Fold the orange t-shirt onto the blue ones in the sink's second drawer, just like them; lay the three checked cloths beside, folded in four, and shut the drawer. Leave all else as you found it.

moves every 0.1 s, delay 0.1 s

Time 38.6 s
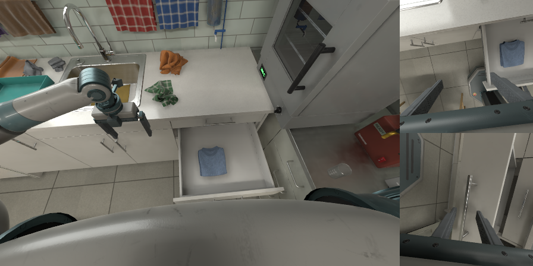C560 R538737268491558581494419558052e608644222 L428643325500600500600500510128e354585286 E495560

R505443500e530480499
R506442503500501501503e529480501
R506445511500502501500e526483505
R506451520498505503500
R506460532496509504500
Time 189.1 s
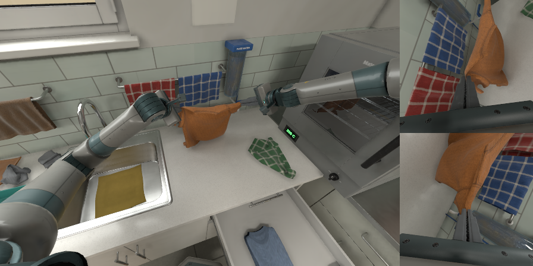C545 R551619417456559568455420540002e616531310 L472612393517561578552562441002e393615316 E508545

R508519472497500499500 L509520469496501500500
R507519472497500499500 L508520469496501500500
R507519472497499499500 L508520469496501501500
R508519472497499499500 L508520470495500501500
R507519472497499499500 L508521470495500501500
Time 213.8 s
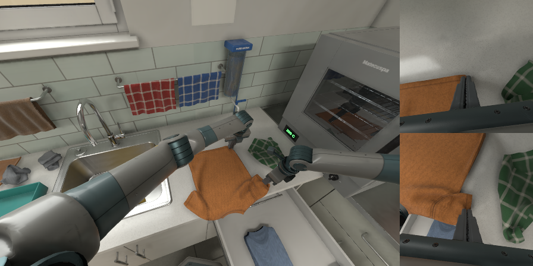C545 R575676339489598519580498559002e645575282 L541679396497597524597497525003e476604327 E508545

R485472496503507499500 L493486497501500496500
R483474496503507499500 L492488497501500495500
R480476495503507498500 L491489497501500495500
R478477495503506498500 L490490496
R476480494503506498500e489496517 L490490496501500496500
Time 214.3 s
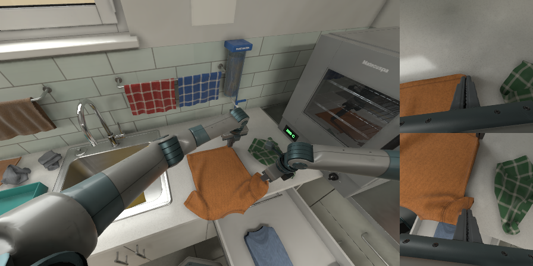C545 R570667338492597524585495552002e645573283 L539675395502597525597492525003e467607329 E508545

R475482493503506499500 L489490496500500496500
R474484493503506499500 L489492496500500495500
R473486493503506499500 L488493496500500496500
R471488493502506499500 L488494496501500496500
R471490492502506499500 L488495496501500496500
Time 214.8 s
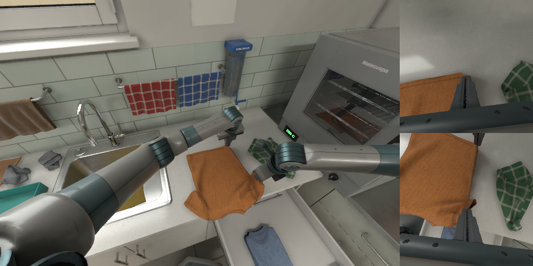C545 R559660336496596528589491544002e640573290 L535672394508596526596486525003e459610330 E508545

R470492492503506499500 L488495496501500496500
R470493492503506499500 L488496496501500496500
R470495492503506499500 L488497495500500496500
R469498492503506499500e471510526 L488498495500500496500
R469500492503506499500 L487499496500500496500
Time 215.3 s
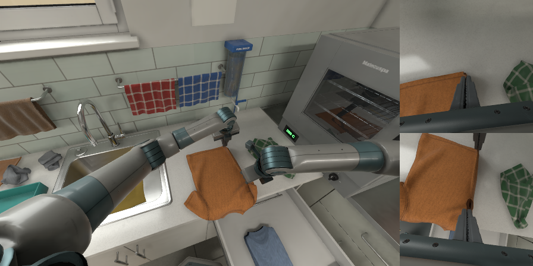C545 R549658333499595531592488537002e631576299 L531671392512596527595481524003e451613329 E508545

R469502492503506498500 L487499496501500496500
R470504492503506498500 L487500496501500496500
R470506492503506499500 L488501495501500496500
R471508492503506499500 L488502496501500496500e481505497
R472510492503506499500 L489503496501500495500
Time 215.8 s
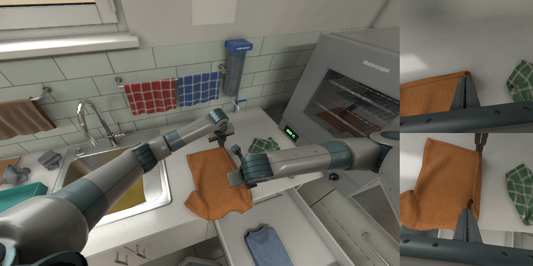C545 R537659330504593535595485528002e619582308 L526671391517594528594476524003e443617328 E508545

R474512493503506499500 L490504496501500495500
R475515493503506499500 L490505496501500495500
R476517494503507499500 L491506496501500495500
R478519494503507499500e467522508 L491506497501500496500
R480521494503507499500 L492507497501501496500
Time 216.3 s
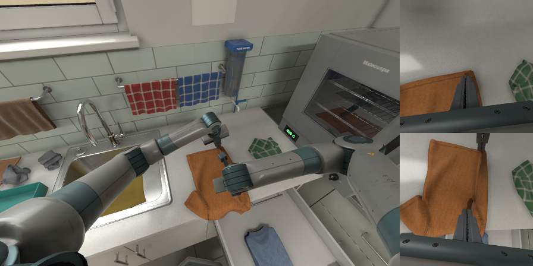C545 R528664328508592538597483520002e605591313 L523673390523593529592470524003e436620326 E508545

R483523494504507498500 L492508497501500495500
R486525495504507499500 L494509497501500495500
R489526496504507499500 L496510497501500495500
R493523497503506499500 L497509498501500496500
R495519498502505499500 L498507499501500496500
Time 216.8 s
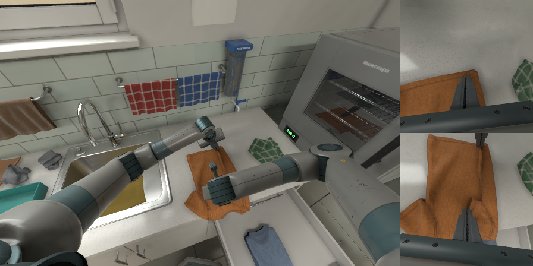C545 R521674326514590541598481509002e594601314 L521677389529591530590464523003e431623322 E508545

hold
R498506498501502500500
hold
hold
hold
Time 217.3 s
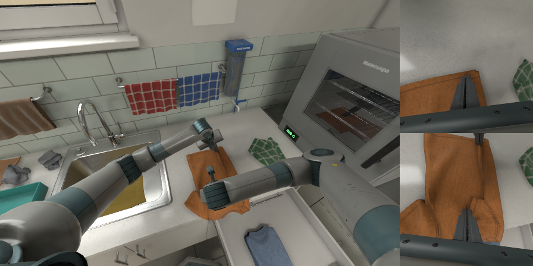C545 R520678326516589542598480505002e591605313 L520678389531590531589461523003e429625321 E508545

hold
hold
R501499499 L501499499
hold
R501500499
L501499499
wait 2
R500499499
hold
R497498498500500500514 L498498498500500500514
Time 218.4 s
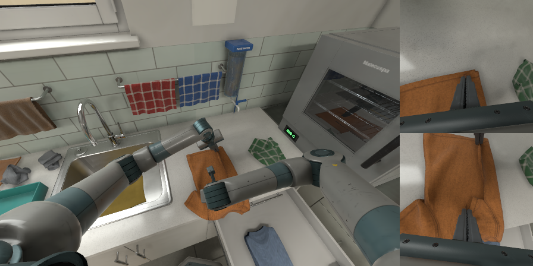C545 R520679326516589542598480505002e591606313 L520678389531590531589461523003e429625321 E508545

R493497497e492498504 L493496496
R488495496500500500515 L488494495500500500511
R485494495 L484494494
R485492495 L484492495
R486490495 L486491495
